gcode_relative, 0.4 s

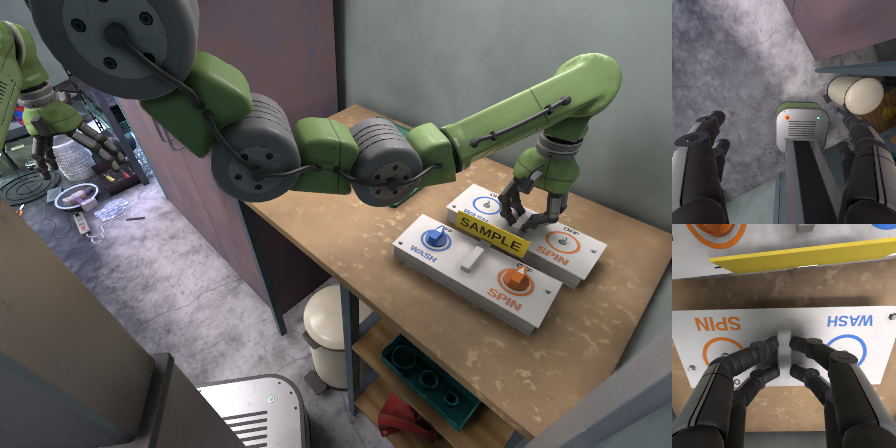R 148 -735 53, 0 0 -100, 81 59 0, 9, tips 19 -12 146, 18 13 146, -18 13 146, -18 -12 146. L 430 160 107, 0 0 -100, 0 -100 0, 126, tips 18 74 147, 18 -74 147, -18 -74 147, -18 74 147. Base. Camera -286 -339 524, 72 -6 -70, -13 -99 -5

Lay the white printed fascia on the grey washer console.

T1 G91 G1 X-0.7 Y0.0 Z-0.6 A0.0 B0.0 C0.0 S12.3
T1 M100 (thumb) 0.0 -32.4 18.3
T1 M100 (index) 0.0 44.5 30.8
T1 M100 (middle) 0.0 43.6 30.1
T1 M100 (ring) 0.0 -43.5 29.8
